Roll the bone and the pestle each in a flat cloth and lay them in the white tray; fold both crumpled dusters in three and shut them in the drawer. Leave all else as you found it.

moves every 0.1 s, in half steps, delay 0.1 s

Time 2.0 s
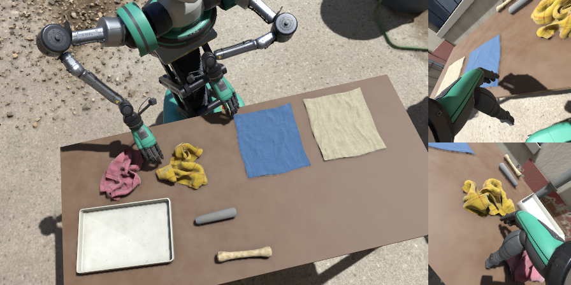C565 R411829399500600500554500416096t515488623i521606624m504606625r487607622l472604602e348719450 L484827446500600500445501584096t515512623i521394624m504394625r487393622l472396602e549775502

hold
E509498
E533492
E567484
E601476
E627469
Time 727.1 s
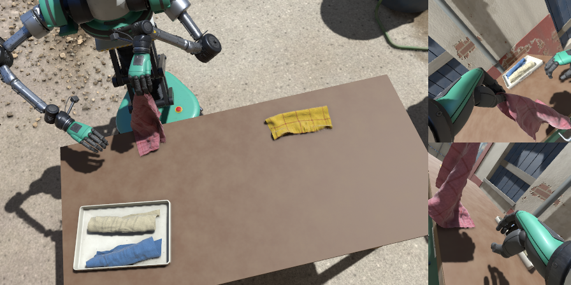C565 R361814398547584472572445458032t515524624i521571625m504570625r487571621l472573609e260765474 L411764427497592460508540591000t515462626i520448626m504449626r487454622l473451609e470790494

hold
hold
hold
hold
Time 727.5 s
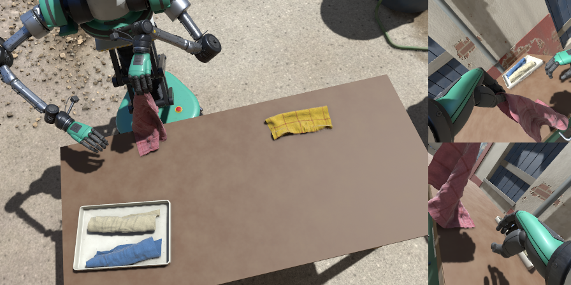C565 R361814398547584472572445458032t515524624i521571625m504570625r487571621l472573609e260765474 L411764427497592460508540591000t515462626i520448626m504449626r487454622l473451609e470790494

hold
hold
hold
hold
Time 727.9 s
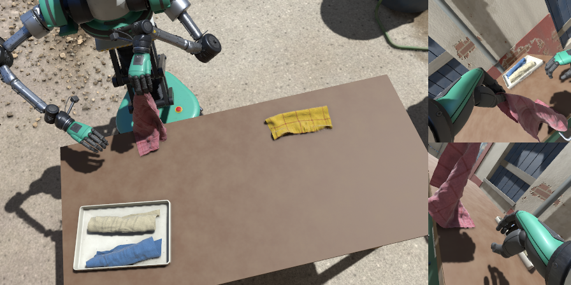C565 R361814398547584472572445458032t515524624i521571625m504570625r487571621l472573609e260765474 L411764427497591460508540591000t515462626i520448626m504449626r487454622l473451609e470790494

hold
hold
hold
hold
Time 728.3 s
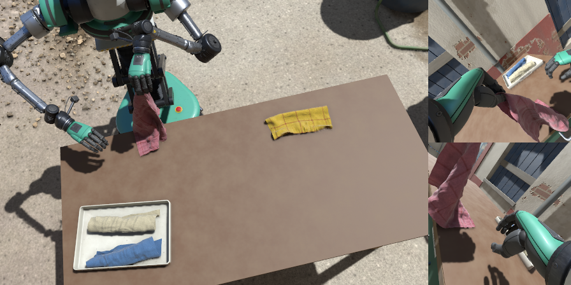C565 R361814398547584472572445458032t515524624i521571625m504570625r487571621l472573609e260765474 L411764427497591460508540591000t515462626i520448626m504449626r487454622l473451609e470790494

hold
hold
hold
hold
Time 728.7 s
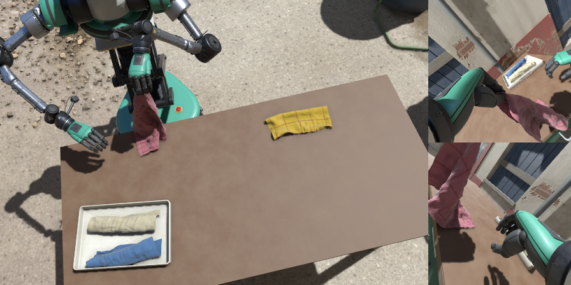C565 R361814398547584472572445458032t515524624i521571625m504570625r487571621l472573609e260765474 L411764427497591460508540591000t515462626i520448626m504449626r487454622l473451609e470790494

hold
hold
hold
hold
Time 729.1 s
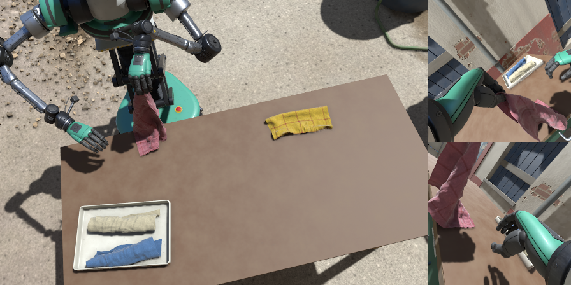C565 R361814398547584472572445458032t515524624i521571625m504570625r487571621l472573609e260765474 L411764427497591460508540591000t515462626i520448626m504449626r487454622l473451609e470790494

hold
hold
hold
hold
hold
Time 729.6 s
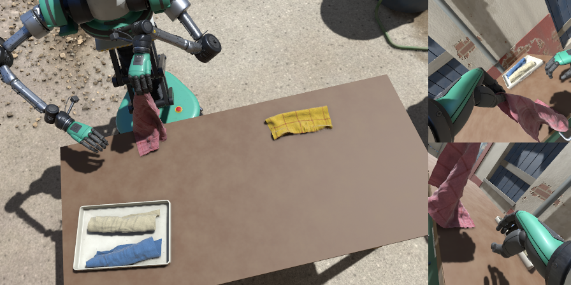C565 R361814398547584472572445458032t515524624i521571625m504570625r487571621l472573609e260765474 L411764427497591460508540591000t515462626i520448626m504449626r487454622l473451609e470790494

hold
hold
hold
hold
